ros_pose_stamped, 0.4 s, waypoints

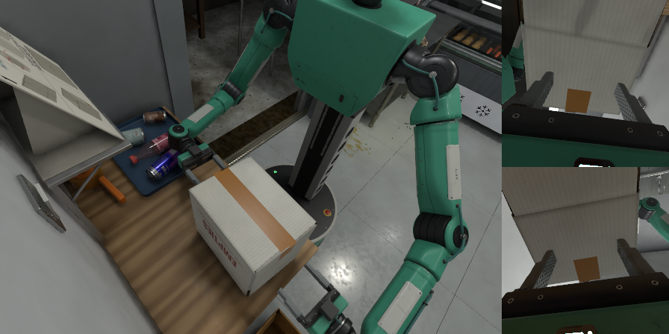R 546 -84 962, 11 99 0, -99 11 0, 90. L 603 305 961, -11 -99 0, 99 -11 0, 90. Base. Camera 856 300 1667, -48 -37 -79, -69 72 9
right_pose: {position: {x: 0.5460, y: -0.0841, z: 0.9619}, orientation: {x: -0.473, y: 0.528, z: 0.469, w: 0.527}}
right_gripper: {position: 0.0898}
left_pose: {position: {x: 0.6034, y: 0.3050, z: 0.9612}, orientation: {x: 0.527, y: 0.470, z: -0.526, w: 0.473}}
left_gripper: {position: 0.0899}
base: {forward: 0.0000, left: 0.0000, turn_left: 0.000}

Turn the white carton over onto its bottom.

right_pose: {position: {x: 0.5502, y: -0.0524, z: 0.9419}, orientation: {x: -0.473, y: 0.528, z: 0.469, w: 0.527}}
left_pose: {position: {x: 0.5991, y: 0.2733, z: 0.9412}, orientation: {x: 0.524, y: 0.474, z: -0.525, w: 0.474}}
base: {forward: 0.0004, left: -0.0003, turn_left: 0.000}
